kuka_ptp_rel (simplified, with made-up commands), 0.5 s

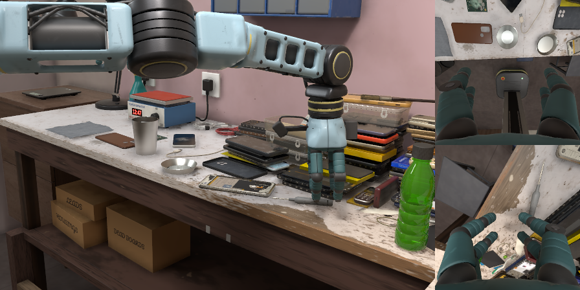R joints 95 40 -120 35 -69 76 134, 603 -474 766, 4 -6 -100, 78 62 0, 34, tips 19 -25 131, 19 25 131, -19 25 131, -19 -25 131. L joints 111 15 -96 65 -71 98 -40, 541 65 951, 0 0 -100, 0 -100 0, 112, tips 19 66 131, 19 -66 131, -19 -66 131, -19 66 131. Torso joints 540. Camera -100 -897 1070, 68 68 -27, 71 -71 1

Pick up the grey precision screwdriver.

R: PTP_REL {A1 0.02, A2 -2.17, A3 -0.03, A4 0.73, A5 -0.27, A6 -0.45, A7 4.41}
R: GRIP(0.9)
R: SET_thumb({thumb_x 0.0, thumb_y 17.4, thumb_z -4.4})
R: SET_index({index_x 0.0, index_y -27.3, index_z -9.8})
R: SET_middle({middle_x 0.0, middle_y -27.3, middle_z -9.8})
R: SET_ring({ring_x 0.0, ring_y 27.3, ring_z -9.8})
L: PTP_REL {A1 -0.03, A2 0.20, A3 -0.02, A4 0.21, A5 -0.02, A6 -0.05, A7 0.01}
